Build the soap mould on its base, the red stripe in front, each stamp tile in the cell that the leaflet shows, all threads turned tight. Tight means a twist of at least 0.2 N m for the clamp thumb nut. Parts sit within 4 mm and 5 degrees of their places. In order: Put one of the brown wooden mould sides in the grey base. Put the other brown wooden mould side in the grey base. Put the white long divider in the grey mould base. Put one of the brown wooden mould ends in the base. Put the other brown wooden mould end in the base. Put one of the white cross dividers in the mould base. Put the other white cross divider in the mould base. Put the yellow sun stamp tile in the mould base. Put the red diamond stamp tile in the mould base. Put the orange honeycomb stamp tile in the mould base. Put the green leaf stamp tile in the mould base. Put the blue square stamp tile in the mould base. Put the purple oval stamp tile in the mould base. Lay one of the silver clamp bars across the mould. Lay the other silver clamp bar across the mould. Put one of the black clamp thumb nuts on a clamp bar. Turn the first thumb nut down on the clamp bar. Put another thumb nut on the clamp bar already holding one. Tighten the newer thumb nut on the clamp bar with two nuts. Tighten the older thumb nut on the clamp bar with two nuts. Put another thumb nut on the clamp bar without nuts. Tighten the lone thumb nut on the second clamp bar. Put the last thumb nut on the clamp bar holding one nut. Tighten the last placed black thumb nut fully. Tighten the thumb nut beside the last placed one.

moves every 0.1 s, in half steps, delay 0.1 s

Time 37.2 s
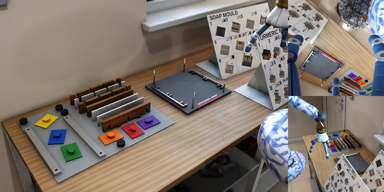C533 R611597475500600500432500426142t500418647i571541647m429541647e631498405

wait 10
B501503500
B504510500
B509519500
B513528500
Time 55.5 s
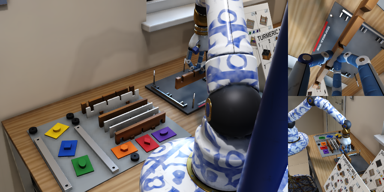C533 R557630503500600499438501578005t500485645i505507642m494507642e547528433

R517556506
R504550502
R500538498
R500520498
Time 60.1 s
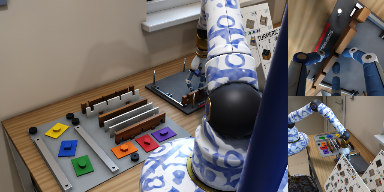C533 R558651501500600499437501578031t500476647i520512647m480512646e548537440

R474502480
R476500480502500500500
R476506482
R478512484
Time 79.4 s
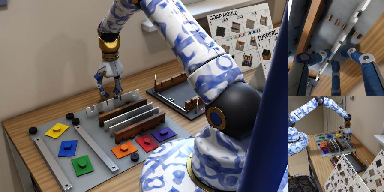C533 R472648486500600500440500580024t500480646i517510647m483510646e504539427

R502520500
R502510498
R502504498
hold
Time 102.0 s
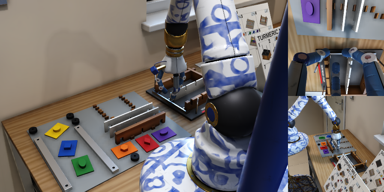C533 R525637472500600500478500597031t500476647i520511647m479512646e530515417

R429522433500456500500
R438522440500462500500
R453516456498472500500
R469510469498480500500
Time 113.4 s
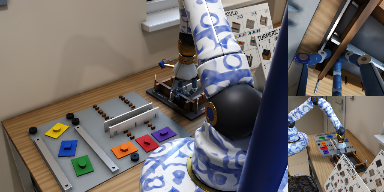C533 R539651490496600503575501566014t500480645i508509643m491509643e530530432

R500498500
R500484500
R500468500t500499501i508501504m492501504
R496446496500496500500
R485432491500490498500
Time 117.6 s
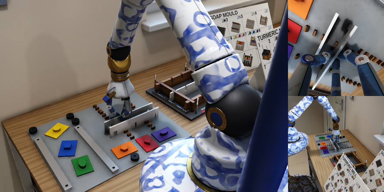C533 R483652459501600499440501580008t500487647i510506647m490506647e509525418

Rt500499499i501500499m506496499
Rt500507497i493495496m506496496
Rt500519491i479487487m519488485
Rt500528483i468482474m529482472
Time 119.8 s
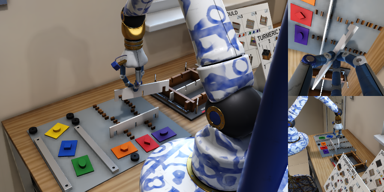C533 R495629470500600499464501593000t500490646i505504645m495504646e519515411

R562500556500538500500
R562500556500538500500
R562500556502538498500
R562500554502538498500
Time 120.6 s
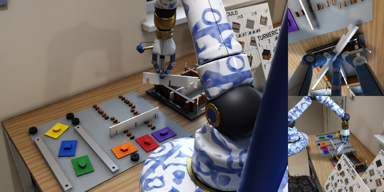C533 R521629493500600499519501598000t500490646i505504645m495504646e525522424

R562500556502536500500
R562498556502536498500
R560498554502538498500
R562500554502538500500
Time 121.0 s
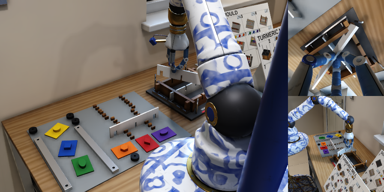C533 R534629505501600499545501589000t500490646i505504645m495504646e529529431

R562500554502538500500
R562500554502538500500
R555508551502534500500
R548522541502528500500
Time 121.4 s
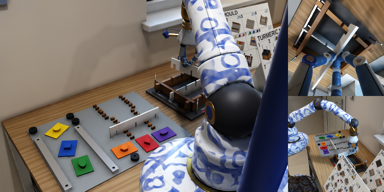C533 R547629516500600499568500573000t500490646i505504645m495504646e534538439

R533532531502520500500
R518536516502510500500
R507530505500504500500
R500514500
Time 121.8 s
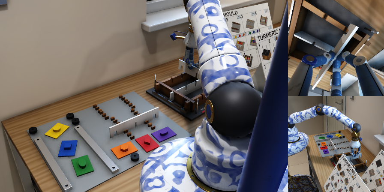C533 R553636521500600500576500565000t500490646i505504645m495504646e539548445

hold
R498498500502500500500
hold
hold
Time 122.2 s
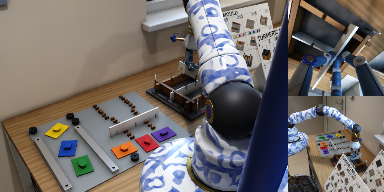C533 R553637521500600500577500564000t500490646i505504645m495504646e539549446

R500502500
R500506500500498500500
R498510500
R498510500
R498510500500500498500
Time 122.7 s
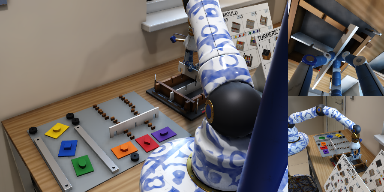C533 R553638521500600500576500565000t500490646i505504645m495504646e539549446

R500510500
R500512500
R500512498
R500512498
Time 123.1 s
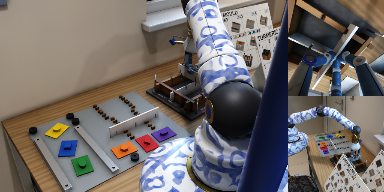C533 R553640522501600500576499565000t500490646i505504645m495504646e538550446

R500510500
R500510500
R500510500
R500510500
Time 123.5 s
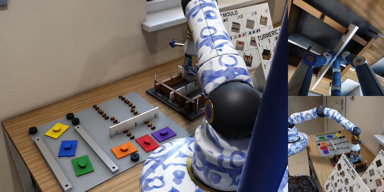C533 R553643521501600500576499565000t500490646i505504645m495504646e538552447

R500510500
R500512500
R500512500
R500510500
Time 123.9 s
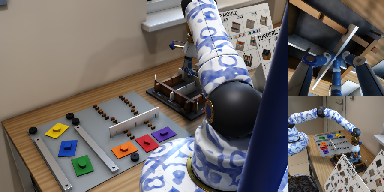C533 R553645522501600500576499565000t500490646i505504645m495504646e538553447

R500510500
R500512498
R502512500
R500510500
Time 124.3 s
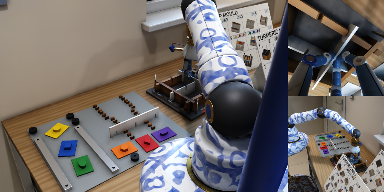C533 R553648521501600500576499565000t500490646i505504645m495504646e538554448

R500510500
R500510500
R502510500
R500508500
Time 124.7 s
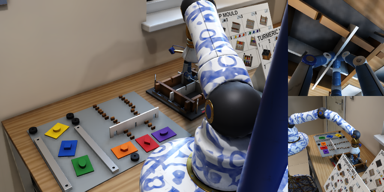C533 R553650522501600500576499565000t500490646i505504645m495504646e538555448

R500506498
hold
R500500500
hold
hold
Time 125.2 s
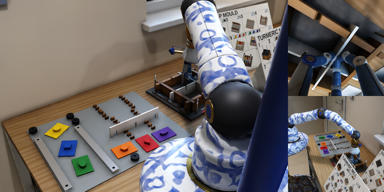C533 R553650522501600500576499565000t500490646i505505645m495504646e538556448

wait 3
Rt500517491i481488486m519488485
Rt500502499i498499499m502499499
Rt500499500i501500500m499500500
Rt500499500i501500500m499500500
Rt500499499i501500499m499500499
Rt500498499i502500499m499500499
Rt500495500i505502500m495502500
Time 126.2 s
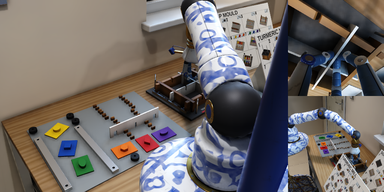C533 R553650522501600500576499565004t500487646i507506646m493506647e538556448

Rt500495500i506502501m494502500
Rt500497501m494502501
Rt500501500i503501501m495502501
R502494498m495501501
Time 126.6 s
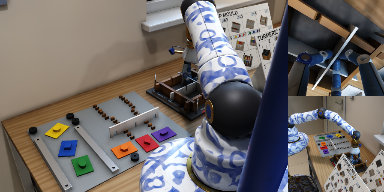C533 R553650522501600500576499565014t500482646i512508646m489507646e538556448

R502480498t500501500m495501501
R498460498500498502500t500497500i504502500m493503501
R493440495500494500500m497502500
R482436478500484500500m499501500
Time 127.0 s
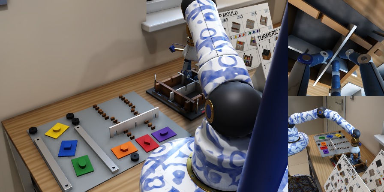C533 R553648521501600500576499565017t500483646i514508646m484509647e538553447

R459450454500468500500
R441470431498454500500
R430486421498446500500
R428496419498442500500
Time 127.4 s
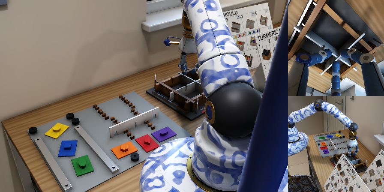C533 R545636513501600500561499580024t500480646i517510646m482510647e534539440

R427500417498440500500
R427502417498440500500
R427502417498442500500
R427504417496442500500
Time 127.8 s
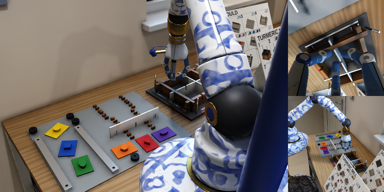C533 R532636498501600501527499596024t500480646i517510646m482510647e529526429

R429508417496442500500
R430512419498444500500
R430516419498444500500
R432520422498446500500
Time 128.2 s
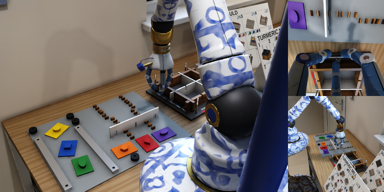C533 R517637480501600500485500599024t500480646i517510646m482510647e525519420

R441520431498452502500
R452518444498460502500
R466514459498472500500
R477510474498482500500
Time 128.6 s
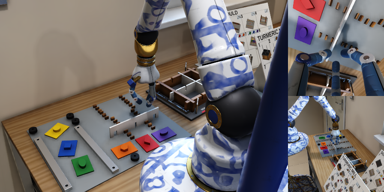C533 R503642464500600500447500585024t500480646i517510646m482510647e522517415

hold
hold
hold
hold
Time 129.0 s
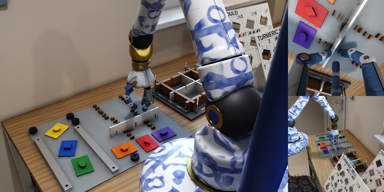C533 R500643460500600499440501580024t500480646i517510646m482510647e521517415

R500510500
R502522498
R502528498
R500528500
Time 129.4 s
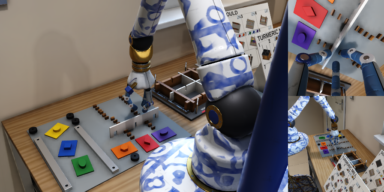C533 R500645460500600499441501580024t500480646i517510646m482510647e520518416

R500526500
R500524500
R502516500
R502508498
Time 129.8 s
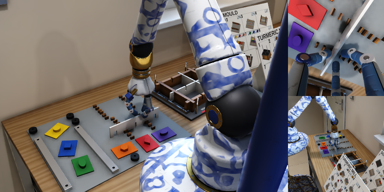C533 R500650460500600499441501580024t500480646i517510646m482510647e519521419

R502502498
hold
hold
Rt500502500i498499500m503499500
Rt500504500i496497500m505498500
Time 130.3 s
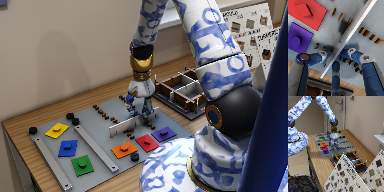C533 R500652460500600499441501580024t500480646i517510646m482510647e519521420

Rt500504500m505497500
Rt500504500i496497500m505497500
Rt500504500i496498500m505497500
Rt500504500i496498500m505497500
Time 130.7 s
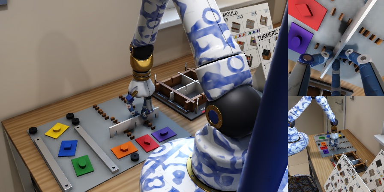C533 R500652460500600499441501580013t500485646i513507646m488507647e519521420

Rt500504500i496498500m505497499
Rt500499500i496497500m505497499
Ri500499500m505496499
Rt500502499i499499499m501498499
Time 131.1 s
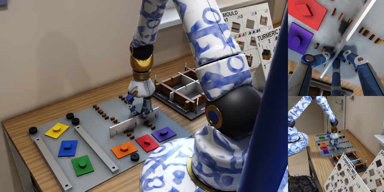C533 R500652460500600499441501580006t500486647i509506647m492505647e519521420

Rt500514493i486492490m514491490
Rt500525486i473485478m526485477
Rt500530480i467481469m532480467
Ri469481471m531480469
